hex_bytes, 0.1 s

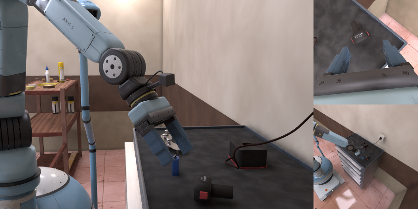R 42 217 629, 53 78 -32, -53 1 -85, 77. Camera 318, 0 18 98, 100 0 0

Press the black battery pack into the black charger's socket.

8027F183F83B8317B52E5
